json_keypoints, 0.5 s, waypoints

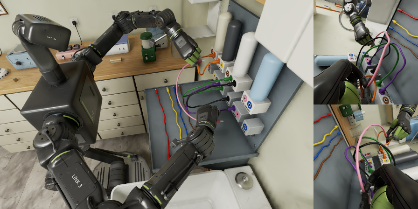R 581 -147 129, 60 27 -76, 2 94 35, 0, tips 18 35 107, 20 51 108, 7 45 63, -11 43 55, -22 42 50. L 570 81 252, 61 3 -79, -3 100 2, 0, tips 17 -35 107, 19 -51 109, 7 -46 63, -10 -43 56, -22 -42 51. Base. Camera 363 -544 676, 2 70 -72, 99 -12 -9
{"right": {"points": [509.7, -179.6, 220.0, 581.0, -156.3, 125.8, 581.5, -137.6, 132.9], "thumb": [17.6, 34.8, 106.7], "index": [19.5, 50.9, 108.4], "middle": [6.6, 45.0, 62.7], "ring": [-10.6, 43.4, 55.3], "little": [-21.8, 42.3, 50.2]}, "left": {"points": [496.5, 77.2, 347.3, 569.4, 91.2, 252.5, 570.1, 71.2, 252.2], "thumb": [17.5, -35.3, 107.0], "index": [19.2, -50.5, 108.6], "middle": [6.7, -45.7, 62.5], "ring": [-9.8, -43.4, 55.9], "little": [-21.8, -42.1, 50.7]}, "base": [0.0, 0.0, 0.000]}

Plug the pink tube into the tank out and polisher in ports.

{"right": {"points": [554.2, -183.4, 213.9, 624.8, -144.9, 124.3, 624.9, -127.1, 134.4], "thumb": [18.6, 44.9, 101.6], "index": [21.5, 40.9, 101.2], "middle": [6.6, 45.1, 62.1], "ring": [-9.9, 43.9, 54.6], "little": [-21.7, 42.0, 50.5]}, "left": {"points": [544.6, 79.8, 347.1, 618.1, 91.4, 252.4, 618.2, 71.4, 252.2], "thumb": [19.0, -46.9, 100.5], "index": [21.6, -39.1, 100.3], "middle": [6.7, -44.9, 62.3], "ring": [-10.8, -43.4, 54.9], "little": [-21.2, -41.7, 51.0]}, "base": [0.1, 0.0, 0.000]}
